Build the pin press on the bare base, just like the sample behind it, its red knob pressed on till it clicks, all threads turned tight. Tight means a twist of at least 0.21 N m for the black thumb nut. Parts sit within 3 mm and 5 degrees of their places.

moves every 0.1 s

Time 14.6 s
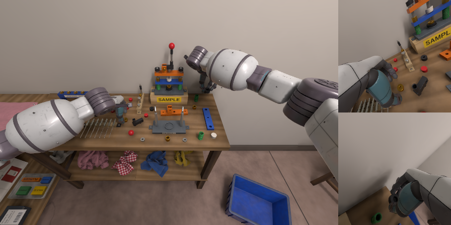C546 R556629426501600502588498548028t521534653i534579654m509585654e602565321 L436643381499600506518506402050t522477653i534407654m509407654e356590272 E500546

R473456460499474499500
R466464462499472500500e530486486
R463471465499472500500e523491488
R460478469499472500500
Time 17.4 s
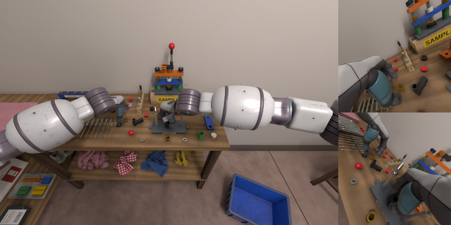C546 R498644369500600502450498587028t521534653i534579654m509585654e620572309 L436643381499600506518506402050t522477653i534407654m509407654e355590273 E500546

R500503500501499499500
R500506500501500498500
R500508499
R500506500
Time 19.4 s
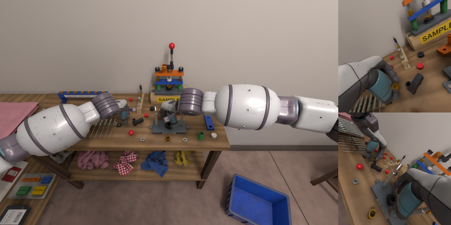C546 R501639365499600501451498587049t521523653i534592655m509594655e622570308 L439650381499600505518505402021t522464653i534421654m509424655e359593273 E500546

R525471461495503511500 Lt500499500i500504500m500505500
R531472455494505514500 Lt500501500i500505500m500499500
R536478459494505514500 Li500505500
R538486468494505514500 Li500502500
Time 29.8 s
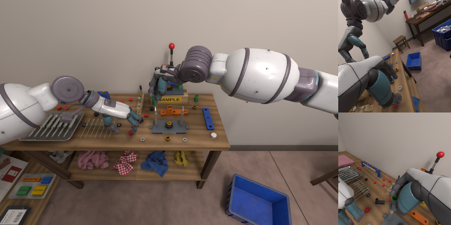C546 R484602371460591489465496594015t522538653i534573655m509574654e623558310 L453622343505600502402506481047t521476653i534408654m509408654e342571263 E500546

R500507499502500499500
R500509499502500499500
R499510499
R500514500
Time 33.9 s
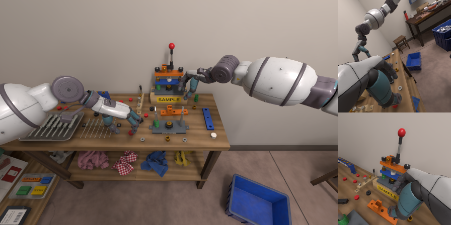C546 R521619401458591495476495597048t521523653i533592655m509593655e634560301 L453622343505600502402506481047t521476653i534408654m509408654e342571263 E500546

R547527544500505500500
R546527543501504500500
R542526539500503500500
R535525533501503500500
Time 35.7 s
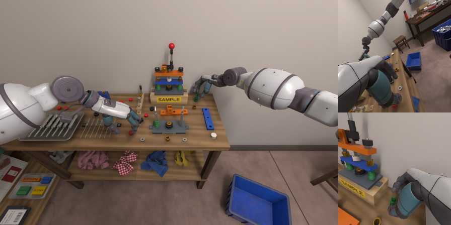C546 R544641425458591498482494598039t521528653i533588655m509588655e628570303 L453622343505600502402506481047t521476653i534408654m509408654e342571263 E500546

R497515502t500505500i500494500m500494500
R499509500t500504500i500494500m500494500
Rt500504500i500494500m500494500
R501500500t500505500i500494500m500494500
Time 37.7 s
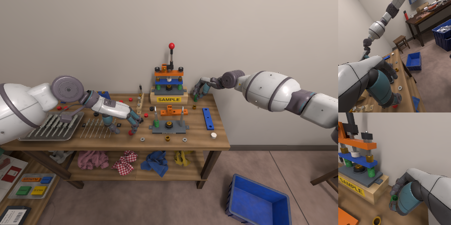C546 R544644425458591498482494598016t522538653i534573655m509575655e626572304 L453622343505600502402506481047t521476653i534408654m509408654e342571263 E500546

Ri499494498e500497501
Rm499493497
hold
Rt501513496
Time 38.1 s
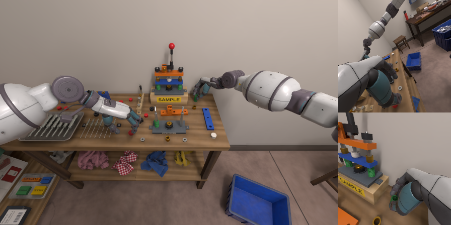C546 R544644425458591498482494598015t522538653i534573654m509575655e626572304 L453622343505600502402506481047t521476653i534408654m509408654e342571263 E500546

R500495500
R500486500500499500500
R500471498500498500500
R498455495500496500500
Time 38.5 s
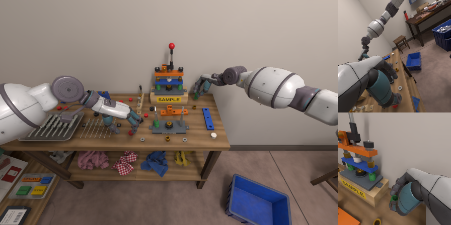C546 R544637425458591497481494598015t522538653i534573654m509575655e628570303 L453622343505600502402506481047t521476653i534408654m509408654e342571262 E500546

R494447487499495499500
R489449476499493498500e515473494
R484458463499492498500
R479465452500491498500
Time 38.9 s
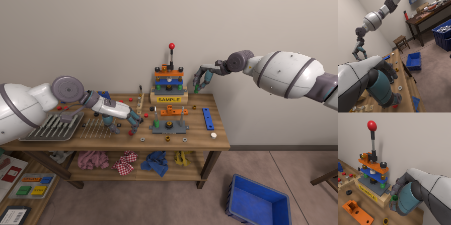C546 R540619416460592494473495596015t522538653i534573654m509575655e634560301 L453623343505600502402506481047t521476653i534408654m509408654e342571263 E500546

R475470445499490498500
R473470443499489498500
R472470444499489498500e513484489
R470472444499489498500e511484491
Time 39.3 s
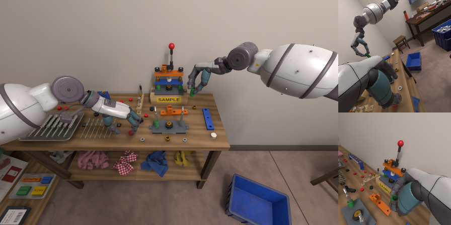C546 R529606391465593489459496591015t522538653i534573654m509575655e641554295 L453623343505600502402506481047t521476653i534408654m509408654e342571263 E500546

R469476446499491498500e507488494
R468483449499492498500e503492498
R474492460499494499500e502495499
R482503475t500513497m500493497
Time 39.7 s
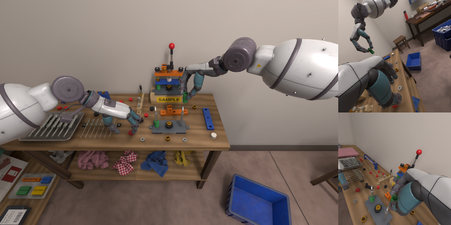C546 R518600373468594485450497587015t522538653i534573654m509575655e643550293 L453622343505600502402506481047t521476653i534408654m509408654e342571263 E500546

R491508489
R497506497499499500500
R500502500
hold
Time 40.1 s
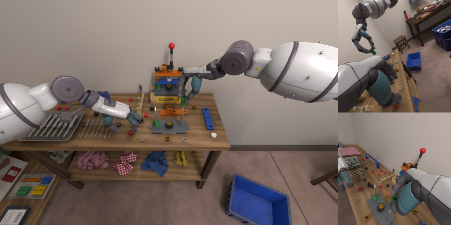C546 R516601371469594484449497586015t522538653i534573654m509575655e643550293 L453622343505600502402506481047t521476653i534408654m509408654e342570263 E500546

hold
R500503498502500500500
R500506498503500500500
R500509498503500500500
R500510500
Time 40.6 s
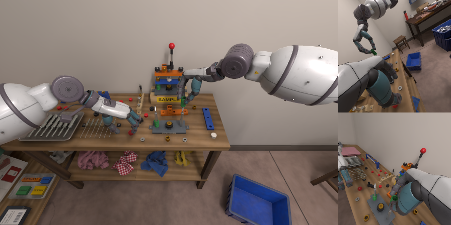C546 R516603371469594487449495586015t522538653i534573654m509575655e643552293 L453622343505600502402506481047t521476653i534408654m509408654e342571263 E500546

R500515500
R500520500
R500523500
R500522500
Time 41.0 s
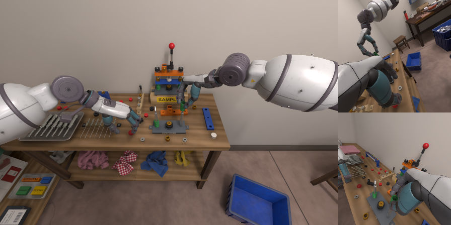C546 R516611370469594487449495586015t522538653i534573654m509575655e643555292 L453622343505600502402506481047t521476653i534408654m509408654e342570263 E500546

R500520500
R500521500
R500524500e498508500
R500529500e498509500
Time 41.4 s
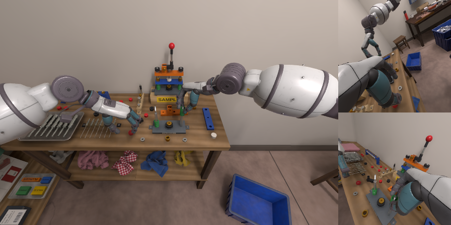C546 R516620370469594487449495586015t522538653i534573654m509575655e642559292 L453622343505600502402506481047t521476653i534408654m509408654e342570263 E500546

R500532500
R500532500
R500532500
R500531500
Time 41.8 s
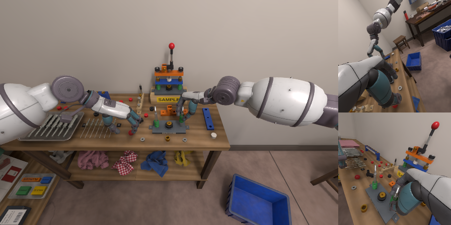C546 R516632370469594487449495586015t522538653i534573654m509575655e641564292 L453622343505600502402506481047t521476653i534408654m509408654e342570263 E500546

R500526500
R500518500
R500509500
hold
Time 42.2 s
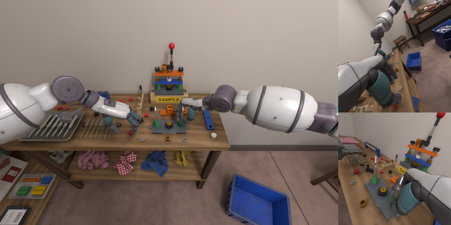C546 R516641370469594487449495586015t522538653i534573654m509575655e640568292 L453622343505600502402506481047t521476653i534408654m509408654e342570263 E500546

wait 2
R500501500t500507498i499497499m500496498
Rt499500500i500499500m500499500
Rt500499500i500501500m500501500
hold
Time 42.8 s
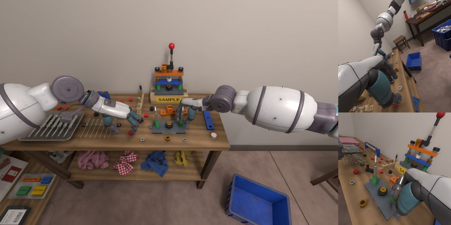C546 R516641370469594488449494586018t521536653i534574655m509576655e640568292 L453622343505600502402506481047t521476653i534408654m509408654e342571263 E500546

Rt500499500i500501500m500501500
Ri500501500m500501500
R500500500t500495500i500506500m500506500
R500498500t500492500i500511500m500509500
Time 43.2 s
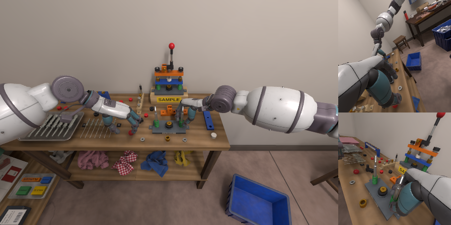C546 R516641370469594487449494586022t521535653i534577654m509578655e640568292 L453622343505600502402506481047t521476653i534408654m509408654e342571263 E500546

R500492500500501500500t500491500i500512500m500511500
R502487500500503499500t500490500i500512500m500511500
R508487502501509498500t500490500i500511500m500510500
R514492503501516498500t500491500i500509500m500509500
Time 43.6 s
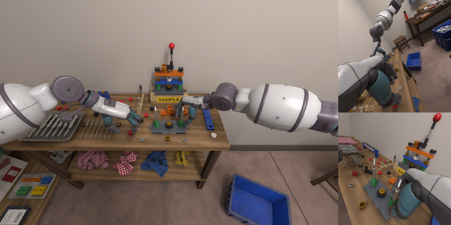C546 R517637371469595490454495588050t521522653i534592655m509593655e641567291 L453622343505600502402506481047t521476653i534408654m509408654e342570263 E500546

R518498504501522497500t500495500
R518500505501526496500e503508493
R517501506501528495500
R516501506500528495500
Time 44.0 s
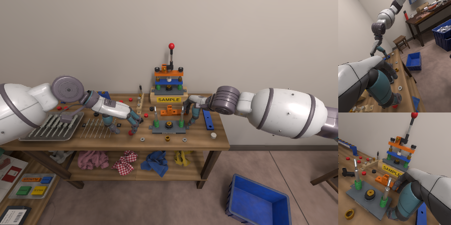C546 R524636373472596500485495599060t521518653i534597655m509598655e642571288 L453622343505600502402506481047t521476653i534408654m509408654e342571263 E500546

R515502505500528495500
R514501505500528495500
R513502504499528495500
R513502505498528495500
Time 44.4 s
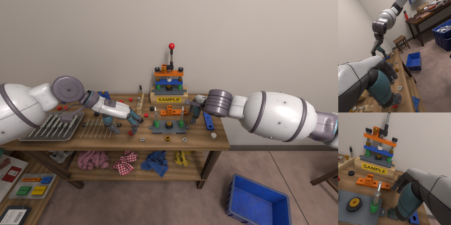C546 R531637376479597509524496597060t521518653i534598655m509598655e638575291 L453623343505600502402506481047t521476653i534408654m509408654e342571263 E500546

R512502505498528495500
R512502505497528495500
R513502505497528495500
R512503505496528495500e475499524
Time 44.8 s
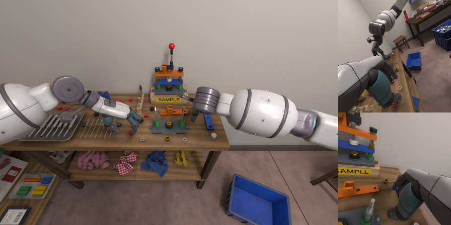C546 R537637378488598513559497581060t521518653i534598655m509598655e630579297 L453623343505600502402506481047t521476653i534408654m509408654e342571263 E500546

R513503505496528495500e476487527
R513502506496528496500e476479528
R514502506495528497500e478477526
R515502506495528497500e478477525
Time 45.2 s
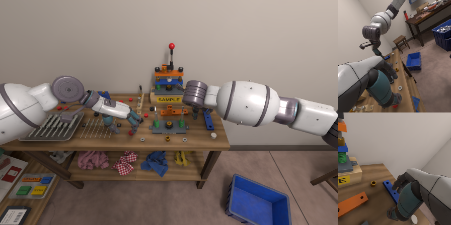C546 R543639381496599511585498552060t521518653i534598655m509598655e622573307 L453622343505600502402506481047t521476653i534408654m509408654e342571263 E500546

R517503507494528497500e479477522
R518503507494528498500e481477519
R518505507495526499500e484477516
R518509506495523499500e486480514
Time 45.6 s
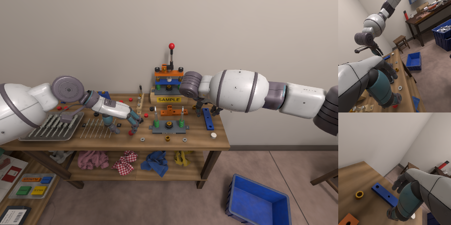C546 R550640383501600504599498516060t521518653i534598655m509598655e615564314 L453623343505600502402506481047t521476653i534408654m509408654e342571263 E500546

R512511505497515500500e489486510
R506512503498508500500e492493506
hold
R500503500
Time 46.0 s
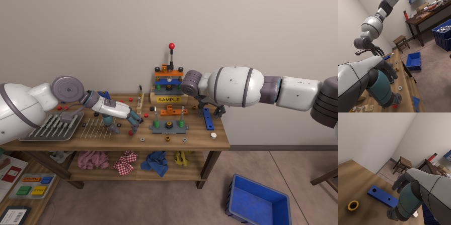C546 R554645384502600501600498502060t521518653i534598655m509598655e611561317 L453623343505600502402506481047t521476653i534408654m509408654e342571263 E500546

R500500500500500500500
hold
hold
R502508504t500506500i500497500m500496500e497495503
R505516508t500507500i500495500m500494500e494493505
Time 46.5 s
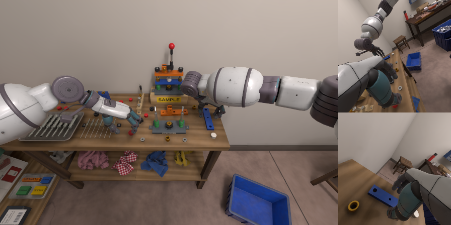C546 R554646385502600501600498502058t521519653i534597655m509597655e611560318 L453622343505600502402506481047t521476653i534408654m509408654e342571263 E500546

R505519507t500506500i500495500e493497505
R502516503t500505500i500495500m500494500
R500509501t500504500i500495500m500494500
R500503500t500504500i500495500m500494500
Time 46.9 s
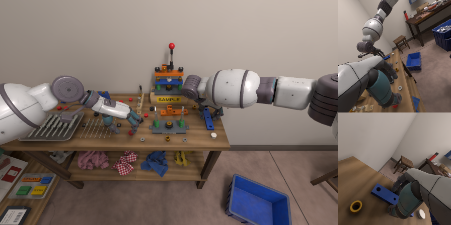C546 R555651387502600501600498502042t521526654i534589655m509588655e609560319 L453622343505600502402506481047t521476653i534408654m509408654e342571263 E500546

Rt500504500i500495500m500494500
R500502500500500499500t500505500i500495500m500494500
Rt500506500i500495500m500494500
Rt500507499i500495500m500500499
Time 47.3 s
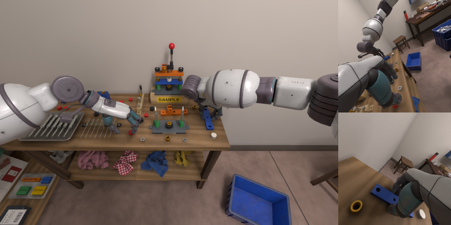C546 R555651387502600501600498502034t521528654i534584655m509583655e609560319 L453622343505600502402506481047t521476653i534408654m509408654e342571263 E500546

Rt501503499i500495500
Rt501506499i499499500m500496499
Rt501514497i499495498m500492498
R501502499t502523495i499492497m500489497
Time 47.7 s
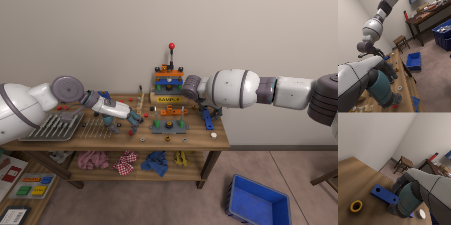C546 R555652387502600501600498502031t521529653i534581654m509581654e609560319 L453622343505600502402506481047t521476653i534408654m509408654e342571263 E500546

Rt502525493i499491497m499490496
Rt502524494
hold
R501498500e499494502
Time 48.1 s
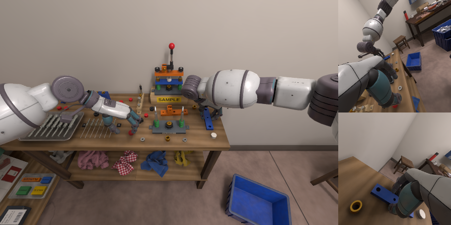C546 R555652387502600501600498502030t521530653i534582654m509581654e609560319 L453622343505600502402506481047t521476653i534408654m509408654e342571263 E500546

R501491500e498483504
R497479499500497499500e500475504
R490467498500491500500e504473501
R483462495500484500500e507474499
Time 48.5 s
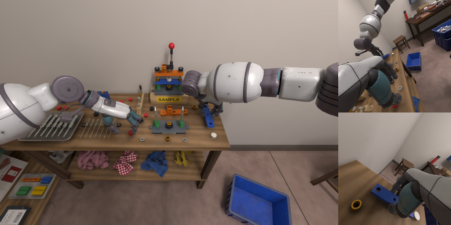C546 R553643386502600501600498510030t521531653i534582654m509581654e610552319 L453622343505600502402506481047t521476653i534408654m509408654e342571263 E500546

R477459494500478500500
R474461493500475500500
R474464493500474500500
R475468494499474500500
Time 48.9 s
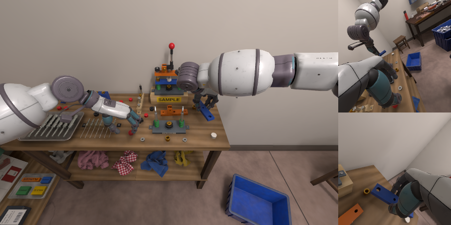C546 R543628383502600502590497543030t521531653i534582654m509581654e612541319 L453622343505600502402506481047t521476653i534408654m509408654e342570263 E500546

R475471494499474500500
R476471494500474501500
R476473493500474501500
R475473493500475501500
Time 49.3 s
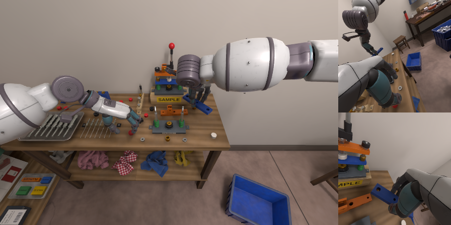C546 R532617381501600502569497573030t521531653i534582654m509581654e615533317 L453622343505600502402506481047t521476653i534408654m509408654e342571263 E500546

R474475493499475500500
R472476493499474500500e507491495
R470479493500474501500e505494496
R466484491500474501500e502493498
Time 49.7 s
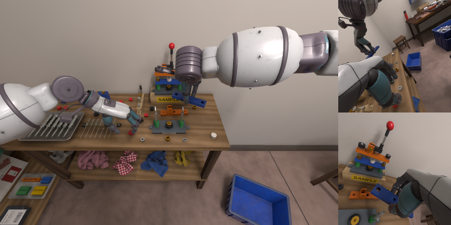C546 R521607378501600502538498592030t521531653i534582654m509581654e617529315 L453622343505600502402506481047t521476653i534408654m509408654e342570263 E500546

R461489489500474501500
R458494488500475501500
R456501487499478501500t501522494m500489496
R462505489499483501500
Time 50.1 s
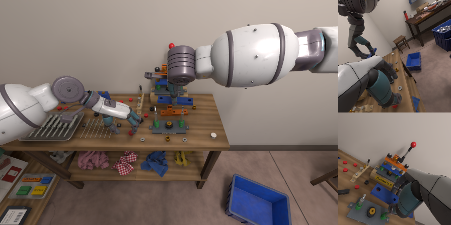C546 R506606373500600502509498600030t521531653i534582654m509581654e613528318 L453623343505600502402506481047t521476653i534408654m509408654e342571263 E500546

R475509493500489501500
R488509496500495501500
hold
R500501500
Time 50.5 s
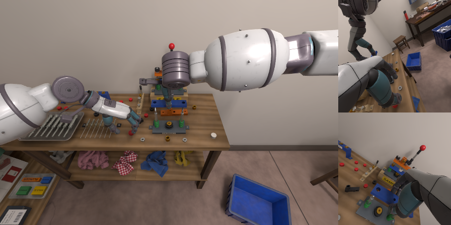C546 R499609371499600502499498600030t521531653i534582654m509581654e610529319 L453623343505600502402506481047t521476653i534408654m509408654e342571263 E500546

hold
hold
R500503499500499500500
R500507498
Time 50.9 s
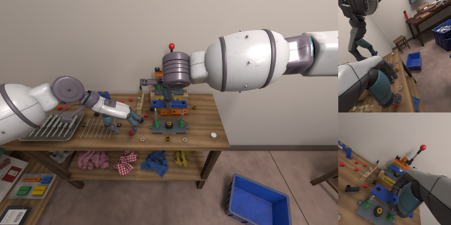C546 R499610371499600502498498600030t521531653i534582654m509581654e611530319 L453623343505600502402506481047t521476653i534408654m509408654e342571263 E500546

R500509498
R500510499
R499515500
R500521500e495508503
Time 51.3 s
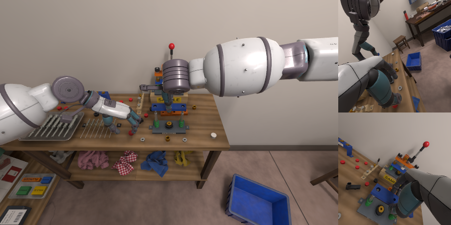C546 R499615371499600502498498600030t521531653i534582654m509581654e610533320 L453623343505600502402506481047t521476653i534408654m509408654e342571263 E500546

R500522500
R500521500
R499520500
R500522500
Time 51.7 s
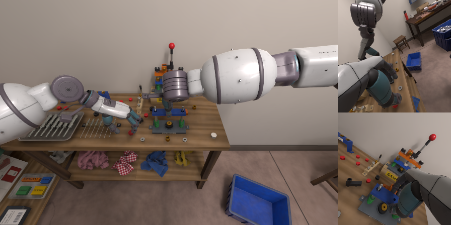C546 R499624370499600502498498600030t521531653i534582654m509581654e609536320 L453622343505600502402506481047t521476653i534408654m509408654e342570263 E500546

R500525500
R500528500
R500526499
R500519500
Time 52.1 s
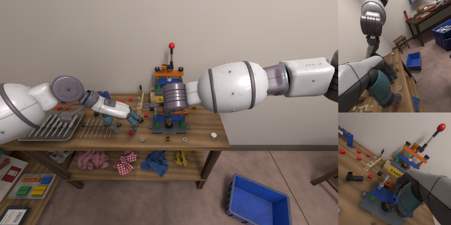C546 R499634370499600502498498600030t521531653i534582654m509581654e608543321 L453622343505600502402506481047t521476653i534408654m509408654e342570262 E500546

R500510500
hold
hold
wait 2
R500501500t500511498i499495499m499494498
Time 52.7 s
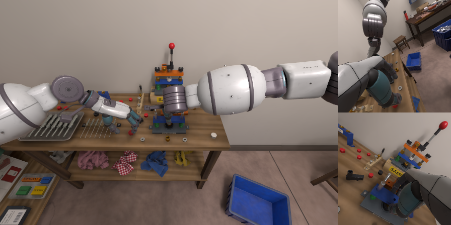C546 R499636370499600502498498600030t521531653i534582654m509581654e608544321 L453622343505600502402506481047t521476653i534408654m509408654e342570263 E500546

R500502500t499500500i500499500m500499500 L501501500
Rt500499500i500501500m500501500
hold
R500501500t501500500i500501500m500501500
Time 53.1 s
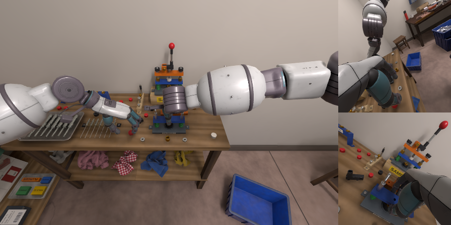C546 R499636370499600502498498600034t521528653i534583654m509583654e608545321 L453622343505600502402506481047t521476653i534408654m509408654e342571263 E500546

Ri500501500m500501500
Rt500496500i500505500m500506500
R500497500t500493500i500508500m500509500 L502500501
R501487501t500495500m500507500 L513504504
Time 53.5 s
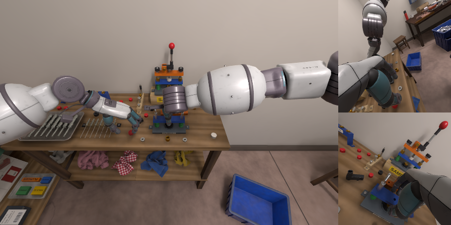C546 R499635370499600502498498600046t521523654i534590654m509590654e608545321 L453622343505600502402506481047t521476653i534408654m509408654e342571263 E500546

R502474504t500499500 L527510507
R507464514e506475497 L544517511e525519533
R514460525501500500500 L555520514
R523460536 L561523516
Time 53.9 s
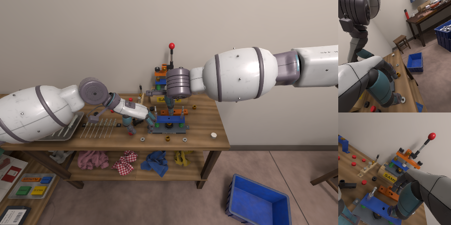C546 R502621377499600503498497600047t521524653i534591654m509592654e610536320 L472629348505600501402506481047t521476653i534408654m509408654e351578275 E500546

R529464539 L561524516
R532474533 L557524514
R533486523501500500500 L549524512e536519528
R536508518 L532524507501500500500
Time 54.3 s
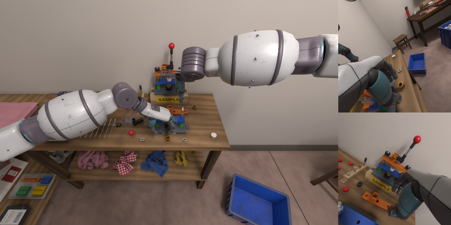C546 R515612390500600503498497600047t521524654i534591654m509592654e618531315 L493639353505600501402505482047t521476653i534408654m509408654e368588289 E500546

R538523520502500500500 L515520504
R538540522e514520491 L503513501
R536547525e509522494 L500505501
R534550525501501500500e506524496
